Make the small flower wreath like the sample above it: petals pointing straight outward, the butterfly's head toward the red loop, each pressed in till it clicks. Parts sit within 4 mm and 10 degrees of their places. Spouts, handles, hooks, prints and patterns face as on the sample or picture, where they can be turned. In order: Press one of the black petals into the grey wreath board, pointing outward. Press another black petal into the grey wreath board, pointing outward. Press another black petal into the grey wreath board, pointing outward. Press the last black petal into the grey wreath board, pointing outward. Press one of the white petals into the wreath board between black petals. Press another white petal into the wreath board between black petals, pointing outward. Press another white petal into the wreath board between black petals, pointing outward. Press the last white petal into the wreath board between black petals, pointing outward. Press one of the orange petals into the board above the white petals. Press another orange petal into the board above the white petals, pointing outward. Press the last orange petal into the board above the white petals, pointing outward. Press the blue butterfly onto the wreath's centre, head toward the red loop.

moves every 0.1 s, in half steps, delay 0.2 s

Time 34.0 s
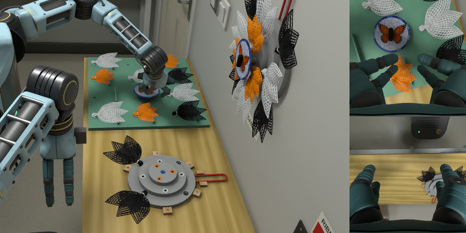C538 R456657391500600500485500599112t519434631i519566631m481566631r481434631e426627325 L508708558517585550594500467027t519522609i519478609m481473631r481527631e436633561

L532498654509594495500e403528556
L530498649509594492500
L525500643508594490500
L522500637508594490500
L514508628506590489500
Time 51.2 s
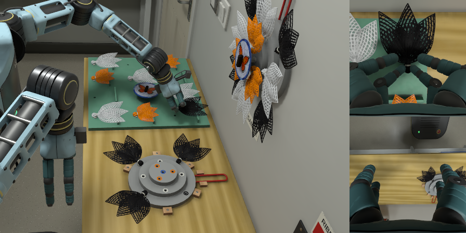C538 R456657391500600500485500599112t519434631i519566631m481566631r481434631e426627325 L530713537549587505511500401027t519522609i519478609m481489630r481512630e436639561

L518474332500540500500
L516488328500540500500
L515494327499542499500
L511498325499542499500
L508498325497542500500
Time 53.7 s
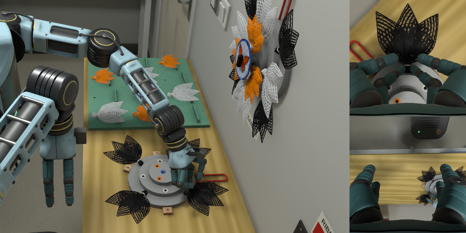C538 R456658391500600500485500599112t519434631i519566631m481566631r481434631e426627325 L536721445540587470441500419027t519522609i519478609m481489630r481512630e461650513

L497514503
L497514503
L497514503
L499514501
L499514501
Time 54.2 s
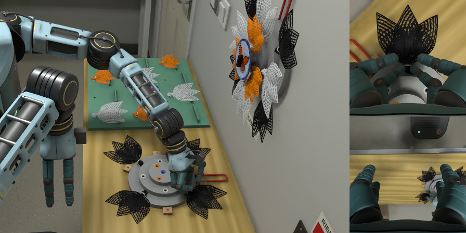C538 R456658391500600500485500599112t519434631i519566631m481566631r481434631e426627325 L536724445540587470441500419027t519522609i519478609m481489630r481512630e461652512

L499516501
L499516501
L499520501
L499522501
L501500501
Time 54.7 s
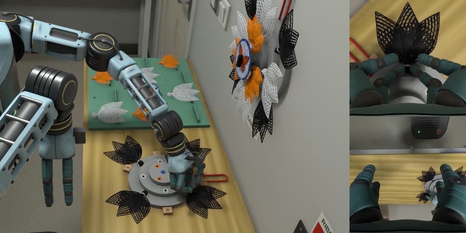C538 R456657391500600500485500599112t519434631i519566631m481566631r481434631e426627325 L536725445540586470441500419027t519522609i519478609m481488630r481512630e461653511

L500500500
hold
hold
hold
hold
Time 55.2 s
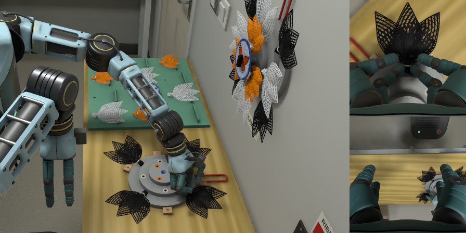C538 R456658391500600500485500599112t519434631i519566631m481566631r481434631e426627325 L536725445540587470441500419027t519522609i519478609m481488630r481512630e461653511

Lm500507497r500494497
L499502501m500491499r500509499
Lm500493498r500507498
Lm500493498r500507498
Lm500489500r500511500
Lm500490502r500510502
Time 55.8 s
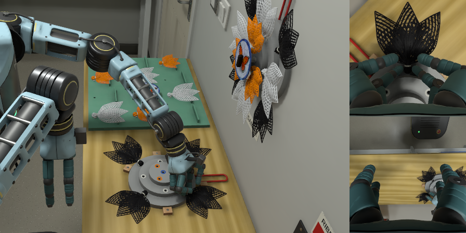C538 R457658391500600500485500599112t519434631i519566631m481566631r481434631e426627325 L536726445540587470441500419027t519522609i519478609m481482628r481518628e461653511

Lm500493503r500507503
hold
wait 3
L496498504
hold
hold
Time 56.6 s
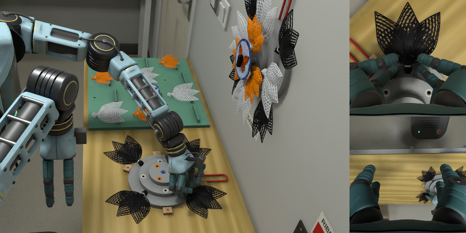C538 R456658391500600500485500599112t519434631i519566631m481566631r481434631e426627325 L536726445540587470441500419027t519522609i519478609m481473631r481527631e461653512

hold
hold
L497478500
L497454506
L496422528500496500500
L493404558501492501500
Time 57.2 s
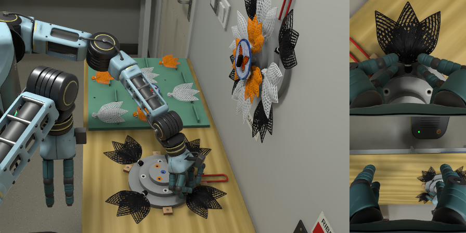C538 R456658391500600500485500599112t519434631i519566631m481566631r481434631e426627325 L536724446540587470441500419027t519522609i519478609m481473631r481527631e461651513

L493410599501484501500
L490430634501478504500
L487458658501472504500
L485478671503470506500
L483492675503468506500
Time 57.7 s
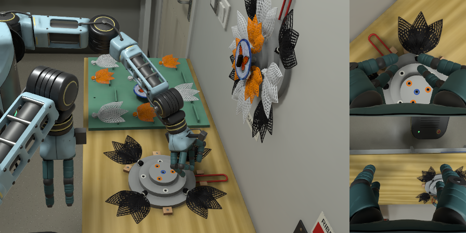C538 R456658391500600500485500599112t519434631i519566631m481566631r481434631e426627325 L535709464542587475450500414027t519522609i519478609m481473631r481527631e459641529

L483498678503468506500e449486595
L482500679503468506500e446488587
L480500680503468506500e440486582
L479500679503470506500
L479498676501470507500
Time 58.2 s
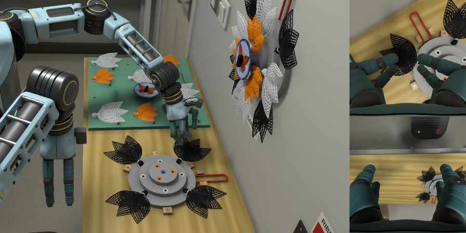C538 R456657391500600500485500599112t519434631i519566631m481566631r481434631e426627325 L533708494543589484467500406027t519522609i519478609m481473631r481527631e449638549

L479498676501468507500
L476500676501468507500
L476502676503468506500
L476502676503468506500
L475500674503468506500e456504532
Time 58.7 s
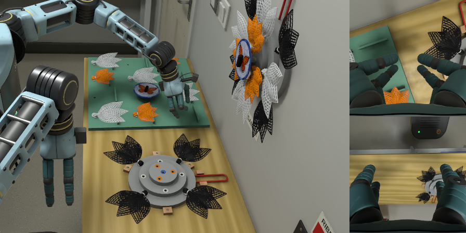C538 R456657391500600500485500599112t519434631i519566631m481566631r481434631e426627325 L530708528542590493487499401027t519522609i519478609m481473631r481527631e437638561

L475502674501468507500e465504524
L474512667501470507500e474504516
L477526653501472504500
L482540614500480503500
L488546570501486501500
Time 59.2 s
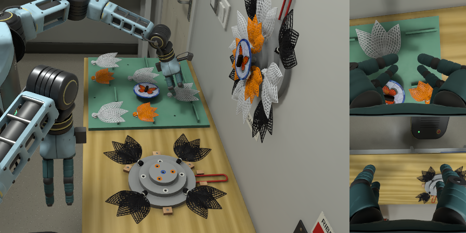C538 R456657391500600500485500599112t519434631i519566631m481566631r481434631e426627325 L526709562539592502507499400027t519522609i519478609m481473631r481527631e430640566

L493536534
hold
hold
hold
hold
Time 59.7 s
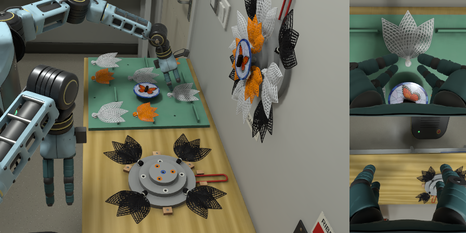C538 R456657391500600500485500599112t519434631i519566631m481566631r481434631e426627325 L524716574537593505515500401027t519522609i519478609m481473631r481527631e430642566

hold
hold
L497498497
L499498496
hold
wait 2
